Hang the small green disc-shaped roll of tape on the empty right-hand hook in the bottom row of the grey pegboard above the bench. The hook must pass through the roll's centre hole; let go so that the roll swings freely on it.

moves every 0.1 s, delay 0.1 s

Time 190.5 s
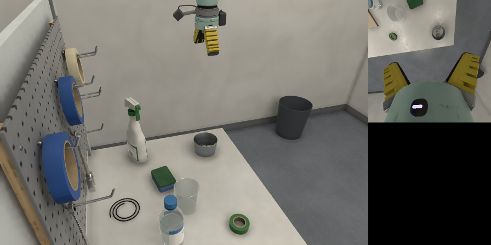C534 R521570453500600501473499596087e543522486

hold
R501498496499497501500
R503495488497493502500
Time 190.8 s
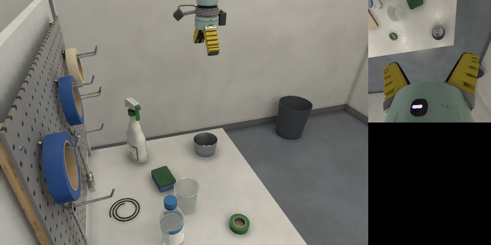C534 R521570452499600500471499596087e543522486

R506492480495489503500e500501492
R508489474494486503500e499502489
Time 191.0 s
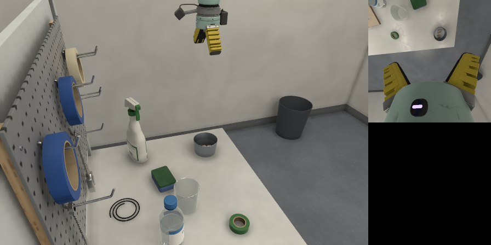C534 R522568449497600497465502593087e543522485

R508488470493483504500e499502489
R508488468493482504500
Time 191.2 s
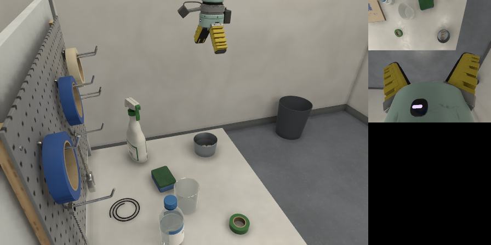C534 R524566443496600492454505589087e543523482

R509488469493482504500
R509487469492483504500
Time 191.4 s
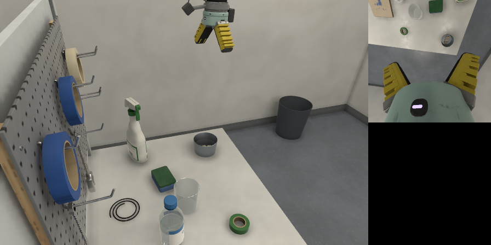C534 R526564436494599487443507582087e542522479

R509487469492483504500
R509488468493483504500e495498486
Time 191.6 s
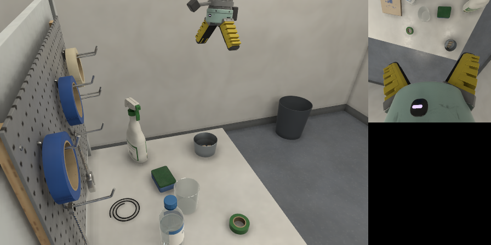C534 R528561430493598481434509574087e542521477

R509487468493482504500
R509487468492482504500
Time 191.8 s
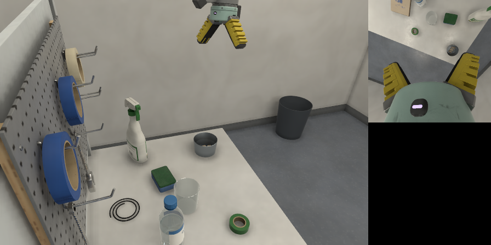C534 R530558424493597476425510565087e541520474

R508488468492483504500
R509488469492483504500
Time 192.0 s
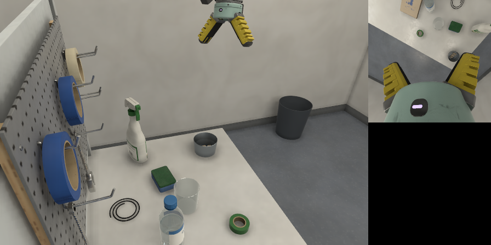C534 R532556417493595471417511555087e539519471

R509487469492482504500
R509487469492482504500
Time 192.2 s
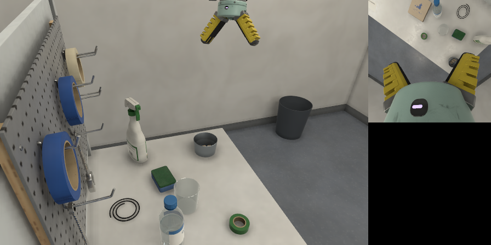C534 R534554411494593465411511544087e537518468

R509487469493482504500
R509486468492482503500
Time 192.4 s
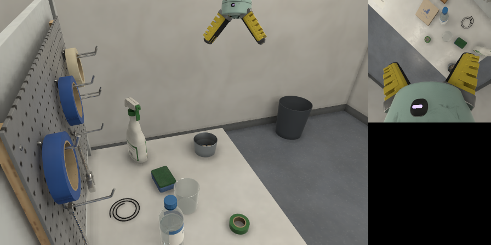C534 R536551405496592460406510532087e534516464

R509487468492482503500
R509487468492482504500
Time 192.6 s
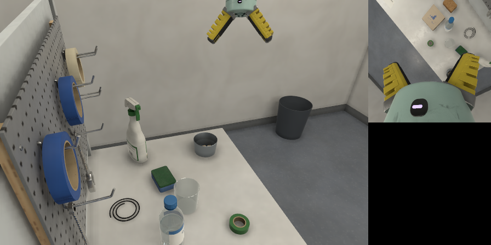C534 R538549399499590455402509520087e530513460

R509486468492482504500
R510486469492482503500
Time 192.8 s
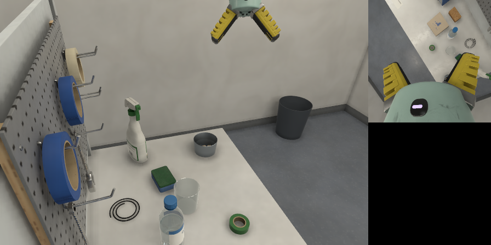C534 R540546392502587451400507507087e526509456

R509487469492482503500
R511487469492482503500
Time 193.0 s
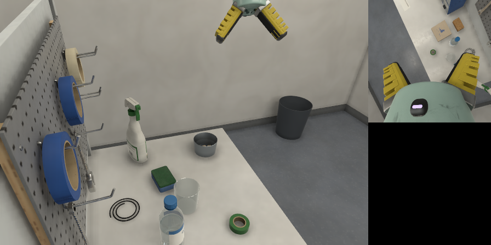C534 R541544386506585448400504495087e523505451

R509488473493484503500
R507489480495488502500
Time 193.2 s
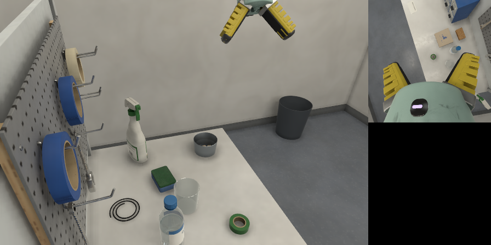C534 R543542380510583445401501484087e522499447

R505493488497492501500
hold
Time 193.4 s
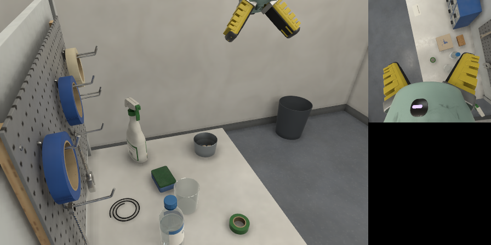C534 R544541378512582444402500479087e522496446

R501499499499499500500
R501501501
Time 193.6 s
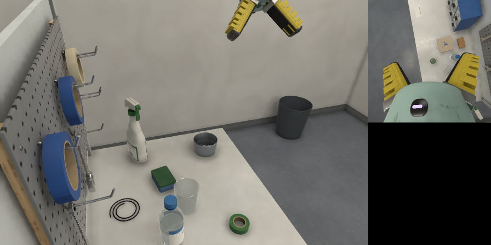C534 R544540377513581443403500477087e522495445

hold
hold
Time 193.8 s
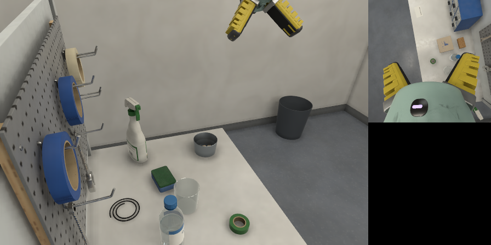C534 R544540377513581443403500477087e522495445

R500503500
R500507500e500508500
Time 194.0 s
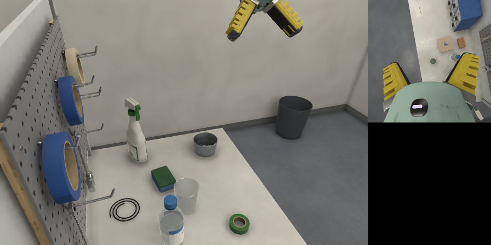C534 R544540377513581443403500477087e522495445

R500512500e500513500
R500516500e500518500
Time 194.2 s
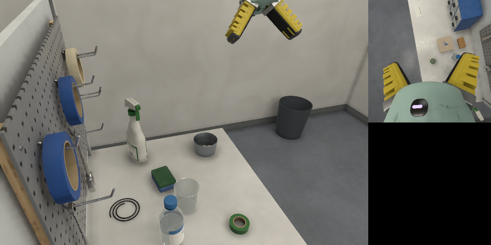C534 R544543377513581443403500477087e522498445

R500520499e500519500
R500525500e500523500
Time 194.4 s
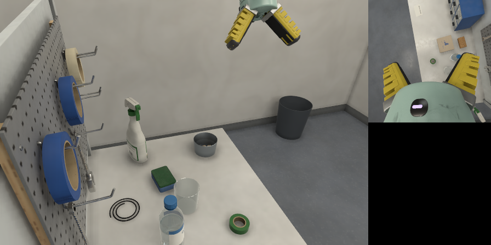C534 R544547377513581443403500477087e522502445

R501528500e500526500
R500528500e500527500
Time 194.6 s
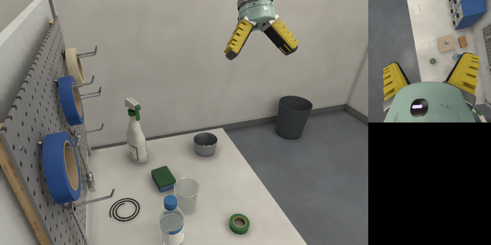C534 R544552377513581443403500477087e522507445

R500525500e500525500
R500522500e500523500
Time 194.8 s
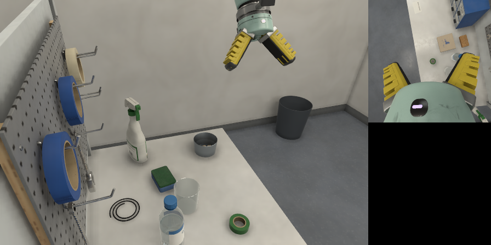C534 R544558377513581443403500477087e522512445

R500518500e499518500
R500520500e499520500
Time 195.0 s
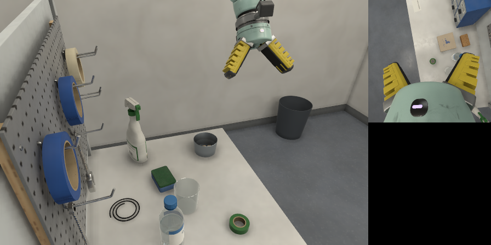C534 R544562377513581443403500477087e522516445

R500523500e499523500
R500527500e500526500
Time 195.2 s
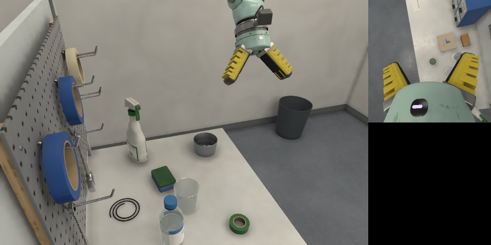C534 R544565377513581443403500477087e522518445

R500525500e500525500
R500524500e500525500
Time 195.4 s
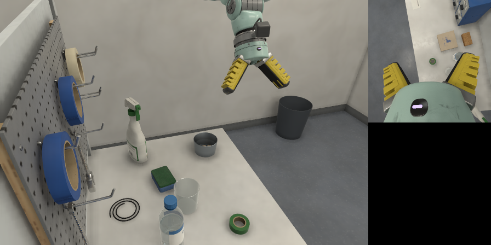C534 R544570377513581443403500477087e522523445

R500523500e500524500
R500525500e500525500
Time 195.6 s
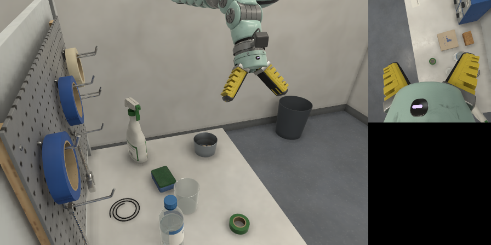C534 R544576377513581443403500477087e522531445

R501525500e500525500
R500525500e500525500
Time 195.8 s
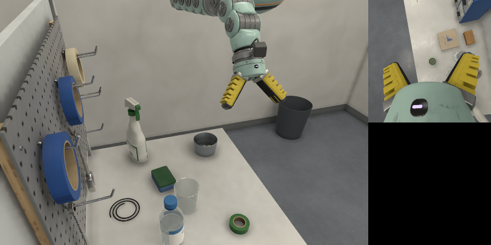C534 R544582377513581443403500477087e522536445

R500524499e500525500
R500523500e500524500
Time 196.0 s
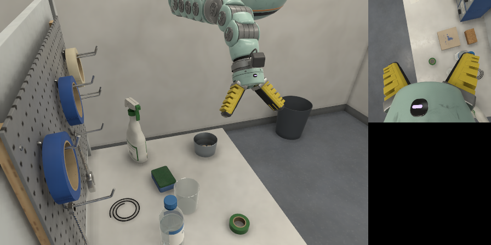C534 R544586377513581443403500477087e522540445

R501521500e500521500
R500522500e500522500
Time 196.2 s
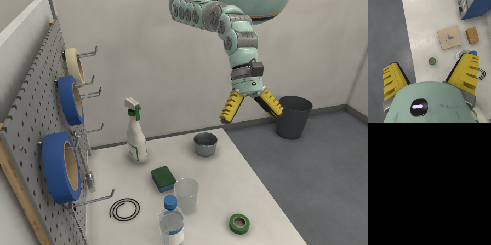C534 R544591377513581443403500477087e522545445

R500520500e499520500
R500521501e499521500
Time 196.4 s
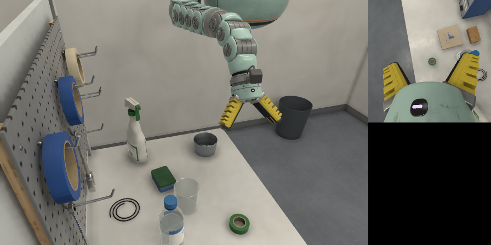C534 R544594377513581443403500477087e522547445

R500520499e499521500
R499523500e499523500
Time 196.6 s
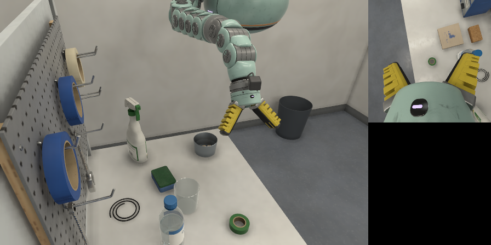C534 R544599377513581443403500477087e522553445

R500521500e500523500
R500516500e500519500
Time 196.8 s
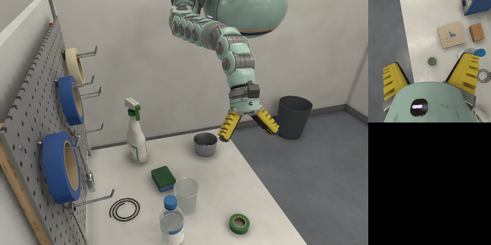C534 R544604377513581443403500477087e522558445

R500511500e500513500
R500505500
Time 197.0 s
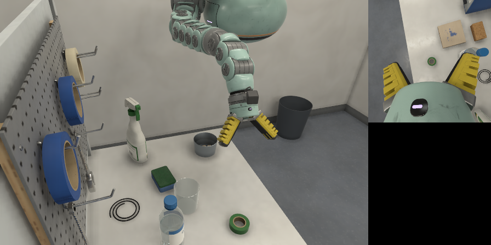C534 R544606377513581443403500477087e522560445

hold
hold
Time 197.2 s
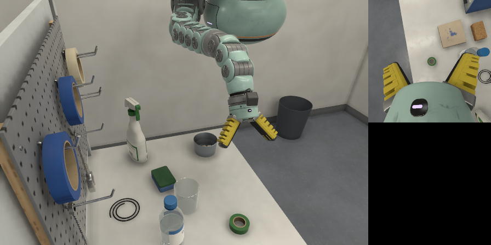C534 R544606377513581443403500477087e522561445

hold
R500501500
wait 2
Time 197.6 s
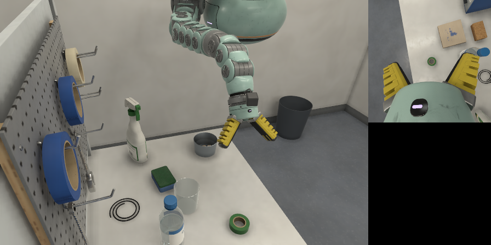C534 R544606377513581443403500477087e522561445

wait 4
R500503500e500503500
R500507500e500508500
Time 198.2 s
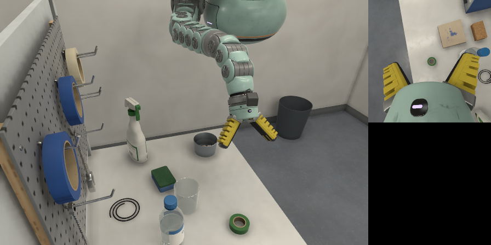C534 R544607377513581443403500477087e522562445

R500513500e500513500
R500517500e500517500
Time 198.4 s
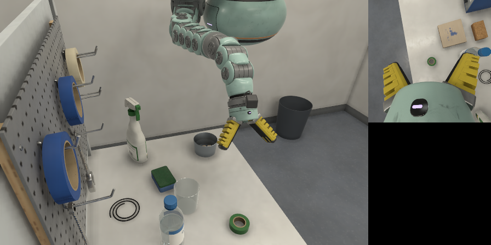C534 R544609377513581443403500477087e522564445

R500521500e500521500
R500525500e500525500
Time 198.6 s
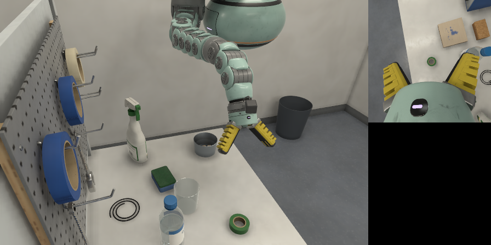C534 R544613377513581443403500477087e522568445

R500529500e500529500
R500533500e500531500
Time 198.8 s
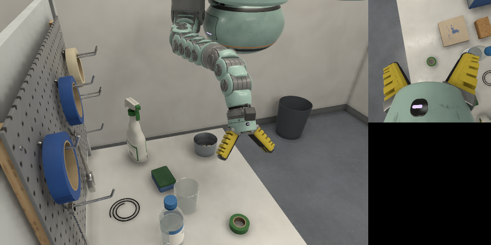C534 R544619377513581443403500477087e522574445

R500532500e500530501
R500528500e500527501
